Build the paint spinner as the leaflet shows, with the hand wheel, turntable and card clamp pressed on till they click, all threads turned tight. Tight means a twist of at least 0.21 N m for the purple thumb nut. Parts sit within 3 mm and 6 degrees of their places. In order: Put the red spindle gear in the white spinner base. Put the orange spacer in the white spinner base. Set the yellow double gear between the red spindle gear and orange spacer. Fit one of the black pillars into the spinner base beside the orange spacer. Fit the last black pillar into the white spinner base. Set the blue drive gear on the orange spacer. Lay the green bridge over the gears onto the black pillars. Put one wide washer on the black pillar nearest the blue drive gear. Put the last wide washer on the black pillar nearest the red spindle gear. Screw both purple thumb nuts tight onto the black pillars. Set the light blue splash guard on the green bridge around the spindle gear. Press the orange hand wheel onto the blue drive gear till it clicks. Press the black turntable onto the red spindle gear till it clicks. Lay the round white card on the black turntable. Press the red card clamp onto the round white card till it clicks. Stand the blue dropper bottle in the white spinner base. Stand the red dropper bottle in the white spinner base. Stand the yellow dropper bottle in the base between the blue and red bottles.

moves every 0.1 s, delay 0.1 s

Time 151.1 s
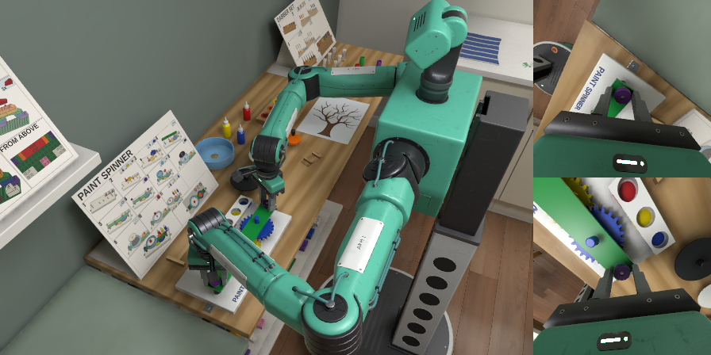C543 R500746484500600500436500577037e532693572 L467747415500600499400500490037e530677349

R502499500500446500500e499497498 L502499501500446500500
R501499501500446500500 L502499501500446500500
R501499501500446500500 L501499500500446500500
R502499500500446500500 L501499500500446500500
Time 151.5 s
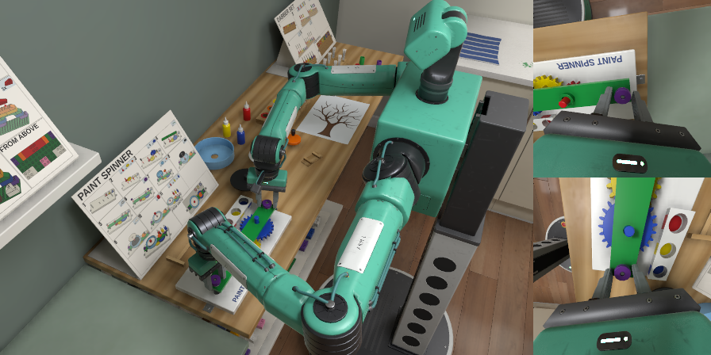C543 R500746484500600500400500505037e532690572 L467747415500600499440499420037e530677349

R502499500500446500500 L501498501500446500500
R501499501500447500500 L502499501500447500500
R501499501500446500500 L502499500500446500500
R501499500500446500500 L501499500500446500500
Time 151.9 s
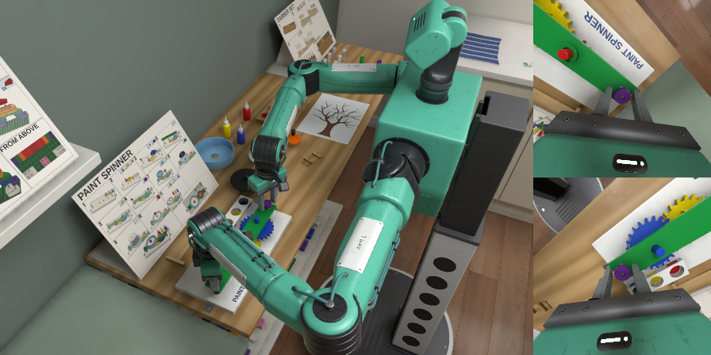C543 R500746484499600500429499430037e532688572 L467747415500600499518499402037e530677349

R502499500500446500500 L501498500500446500500
R502499501500446500500 L501498501500446500500
R501499501500446500500 L502499500500446500500
R501499501500448500500 L502499500500448501500
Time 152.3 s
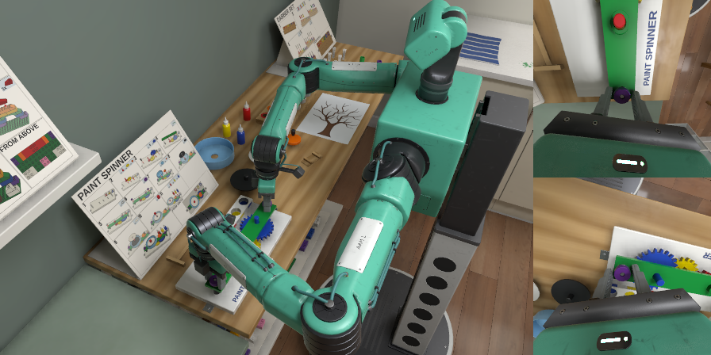C543 R500746484499600499504499400037e531686572 L467747415501600499585499447037e530677349

R502499500501455500500 L501499501500455501500
R502499500501464500500 L501499501500464500500
R501499500500480500500 L501499500500480500500
hold
